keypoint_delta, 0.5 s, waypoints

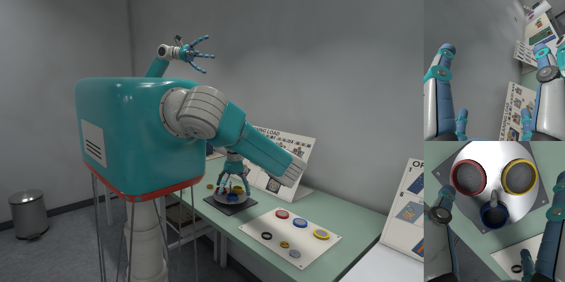R 87 451 947, -1 100 1, 79 1 -61, 126, tips 0 -73 123, 94 0 110, 0 72 123, -94 0 110. L -29 -82 1180, 89 7 -46, -45 -5 -89, 126, tips 0 73 123, 73 0 123, 0 -73 123, -73 0 123. Base. Camera 532, 0 26 97, 100 0 0

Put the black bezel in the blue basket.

R510505470510496511500501513t500509500i501500498m500492500r498500499 L500500500 B500500500
